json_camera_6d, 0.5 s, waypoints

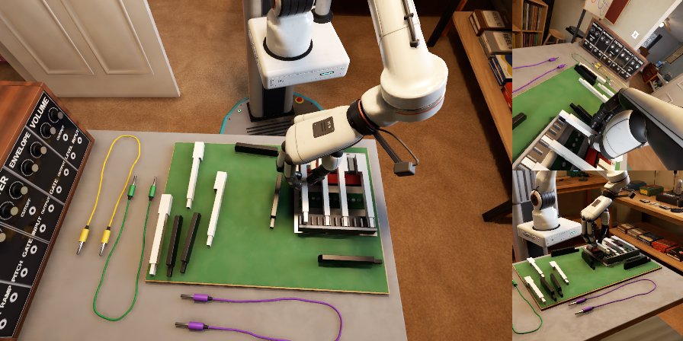R 110 18 665, 2 49 87, -100 0 2, 7, tips 22 52 176, 34 81 178, 9 80 178, -14 61 79, -31 60 72. Camera 1545, -3 -48 -88
{"arm": {"position": [0.110, 0.018, 0.665], "rotation": [-0.012, 0.872, -0.490, -1.000, -0.002, 0.021], "gripper": 0.007, "thumb": [0.022, 0.052, 0.176], "index": [0.034, 0.081, 0.178], "middle": [0.009, 0.080, 0.178], "ring": [-0.014, 0.061, 0.079], "little": [-0.031, 0.060, 0.072]}}

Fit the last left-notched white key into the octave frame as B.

{"arm": {"position": [0.111, 0.017, 0.674], "rotation": [-0.048, 0.878, -0.476, -0.999, -0.037, 0.034], "gripper": 0.000, "thumb": [0.023, 0.066, 0.172], "index": [0.033, 0.074, 0.175], "middle": [0.009, 0.073, 0.175], "ring": [-0.014, 0.061, 0.079], "little": [-0.031, 0.059, 0.072]}}
